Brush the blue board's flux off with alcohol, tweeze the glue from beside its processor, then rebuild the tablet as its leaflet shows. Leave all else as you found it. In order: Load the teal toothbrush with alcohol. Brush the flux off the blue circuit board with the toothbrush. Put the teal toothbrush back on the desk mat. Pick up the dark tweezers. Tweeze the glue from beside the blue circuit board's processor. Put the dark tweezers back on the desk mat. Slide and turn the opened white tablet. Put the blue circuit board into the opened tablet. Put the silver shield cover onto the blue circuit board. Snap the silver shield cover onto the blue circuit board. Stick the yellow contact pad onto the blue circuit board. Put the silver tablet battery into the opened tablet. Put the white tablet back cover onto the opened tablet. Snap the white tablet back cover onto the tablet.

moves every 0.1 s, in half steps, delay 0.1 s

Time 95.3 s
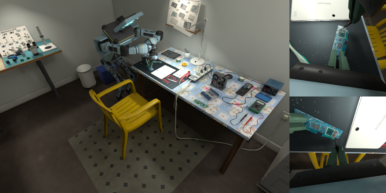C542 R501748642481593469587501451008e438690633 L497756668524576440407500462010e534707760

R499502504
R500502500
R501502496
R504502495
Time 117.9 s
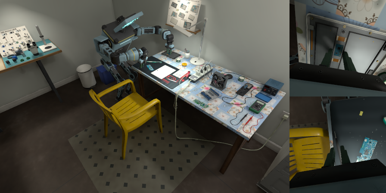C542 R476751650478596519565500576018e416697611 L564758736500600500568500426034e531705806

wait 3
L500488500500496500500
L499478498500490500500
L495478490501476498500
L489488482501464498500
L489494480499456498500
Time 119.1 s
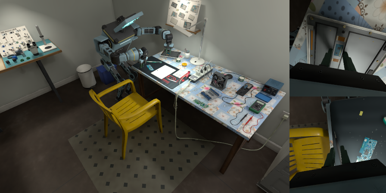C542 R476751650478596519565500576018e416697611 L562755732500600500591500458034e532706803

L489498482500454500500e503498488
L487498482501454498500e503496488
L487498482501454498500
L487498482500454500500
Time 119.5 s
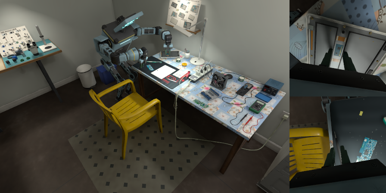C542 R476751651478596519565500576018e416697611 L558755727500600500600500497034e533706800

L489498480500454500500
L487498480501454498500
L487498482501454498500
L487498482501454498500
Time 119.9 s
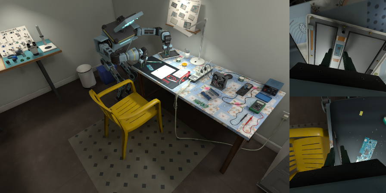C542 R476751650478596519565500576018e416697611 L556755723500600500595500532034e533707797

L489500482500456500500
L491506487500466500500e502500492
L494512492500478500500
L497508495501490498500
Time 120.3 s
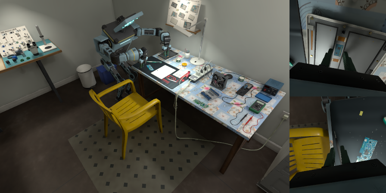C542 R476751650478596519565500576018e416697611 L553755719500600500580500560034e534708794

hold
hold
L500498500500500500500
hold
L500502500499498502500
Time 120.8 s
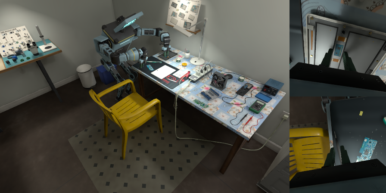C542 R476751650478596519565500576018e416697611 L553757718500600500577500564034e534708793

L498508499
L498510501499500502500
L500498500500500500500
hold
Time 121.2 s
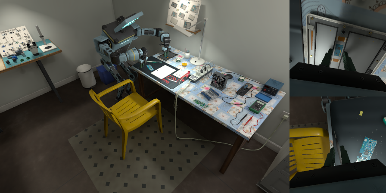C542 R476751650478596519565500576018e416697611 L553758718499600499577502564034e534709794

hold
hold
hold
hold
L500498500500500500513
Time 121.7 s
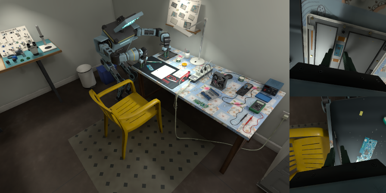C542 R476751650478596519565500576018e416697611 L553758718499600499577501564034e534709793

L499500502
hold
hold
hold
L498496499
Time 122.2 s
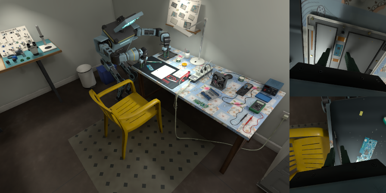C542 R476751650478596519565500576018e416697611 L553757719499600499577501564047e534709794

L498488499
L501476498
L501468498
L500472500
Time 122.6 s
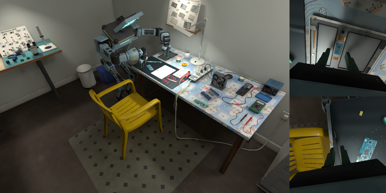C542 R476751650478596519565500576018e416697611 L553754718499600499577501564047e534708793

hold
hold
hold
R498482499500496500500 L499482498
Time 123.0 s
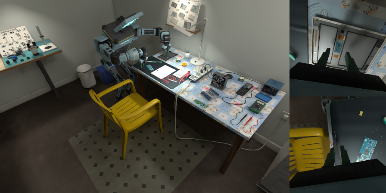C542 R476751650478596519565500576018e416697611 L552751719499600499577501564047e534707793

R496462499501490498532 L491466489500502500508
R488452497500470492500 L468462466500506500500
R481454492502450486500 L447468441500510500500
R478464491503440482500 L429484421500514500500e508496431
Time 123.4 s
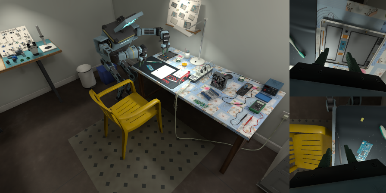C542 R474743650480597516552497585048e415694611 L548745714499600499578501562055e535705790

R475478493503436482500 L420498412500514500500e505498420
R475484493501436484500 L416506409501514498500
R477484493501436484500e469492485 L416508409501516498500
R477484493500436485500e472488488 L416508411500516500500
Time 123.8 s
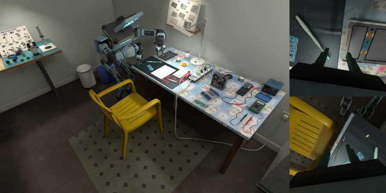C542 R469738648487599509506492599050e409692607 L530744694500600500585500553055e536705773

R477484493500436487500 L416506411500516500500
R477484493498436487500 L416506409500516500500
R475486493498436487500 L416508409500514500500
R475486493495434488500 L422510417498514499500
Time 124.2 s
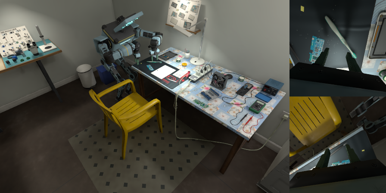C542 R464735647495600504458494591050e402691605 L512746675499600501591500543055e531707751

R478486491495434490500 L433512428498512499500e464498425
R477484493493434490500 L455518454498508499500
R477482493493436490500e467490490 L478522477
R477484493490436491500e471488493 L492516491
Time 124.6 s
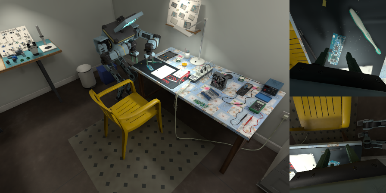C542 R459731645503600499419503559050e396691602 L499749662500600500593500536055e524707735

R477484493488434492500e473494494 L499506498
R477484493487434494500e473494494
R475484493487436496500e469492493
R477484493487436496500
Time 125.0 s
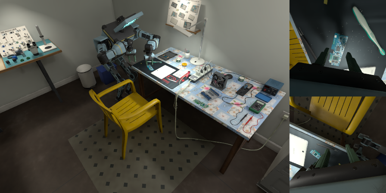C542 R454728643510599493401511513050e389689600 L499751661500600500593500536055e523708734

R477484493485436496500
R477486493482436497500
R475486493482436499500
R477484493480436498500
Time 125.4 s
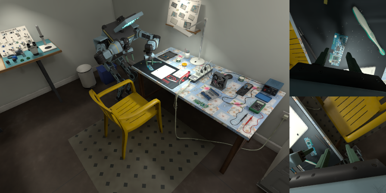C542 R448724642518598488407512464050e382688599 L499751661500600500593500536055e523708734

R477484493480438498500
R477482493480438498500e461490499
R479484494482440499500
R483488495485452500500
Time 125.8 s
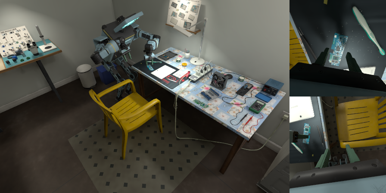C542 R443720640526595484434505425050e375687599 L499750661500600500593500536055e523708734

R488492497490468499500
R494496498494484498500
R498500501498494499500
hold
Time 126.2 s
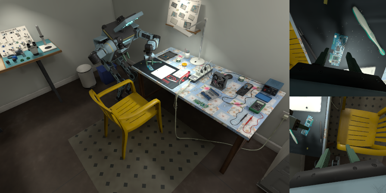C542 R441719640530594483451500413050e369687599 L499751661500600500593500536055e523708734

hold
L499512502502502501500
L499522504
L497526503
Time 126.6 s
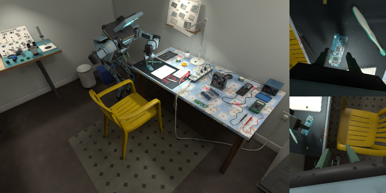C542 R441719640530594484452500412050e369687599 L499752661500600501594500535055e523709734

L498522501
L499514502
hold
hold
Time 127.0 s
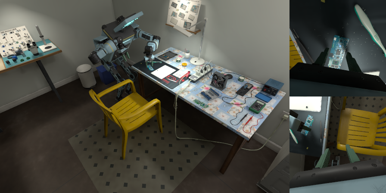C542 R441719640530594484452500412050e369687599 L499756662500600501594500535055e523711734

hold
L501502498
L501504498
L498508499498500499500
L500510500
L500510500
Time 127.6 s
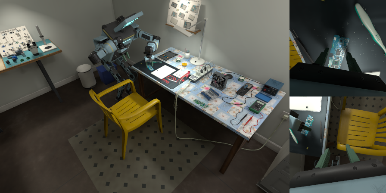C542 R441719640530594484452500412050e369687599 L498757662500600500594500535055e523712735

L500508500
L500506500
L500500500
hold
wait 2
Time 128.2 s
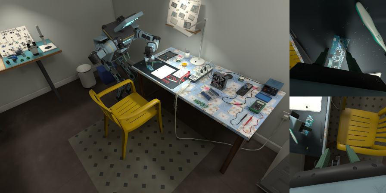C542 R441719640530594484452500412050e369687599 L499758662500600500594500535055e523712735

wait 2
L500500500500500500460
L500500500500500500460
L500500500500500500460
L500500500500500500490
L500500500500500500490
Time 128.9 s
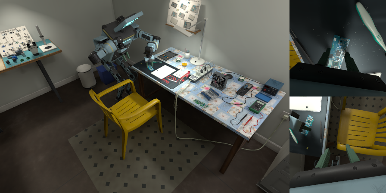C542 R441719640530594484452500412050e369687599 L499758662500600500594500535045e523712735

L500500500500500500490
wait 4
L501486502
L506470508
L521460527500496500500
L540460547500490500500
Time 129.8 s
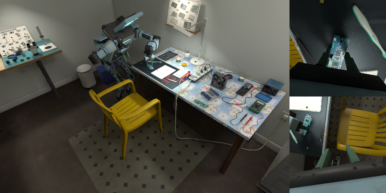C542 R441719640530594484452500412050e369687599 L500754663500600500594500535045e523711735

L557474569502486501500
L566488582502484501500
L570496587502484501500e533496593
L572498588500484500500e528492596
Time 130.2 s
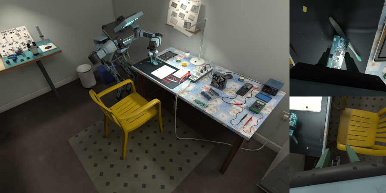C542 R441719640530594484452500412050e369687599 L512749678500600500589500545045e530709750

L570498587500484500500
L570498587502484501500
L573498586502484501500
L569500585500484500500
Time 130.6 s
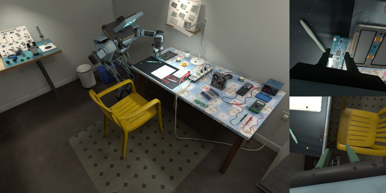C542 R441719640530594484452500412050e369687599 L528748698500600500583500556045e535708771

L561504576500486500500
L552506563500488500500e495490565
L536514542502492501500
L517520522502496499500
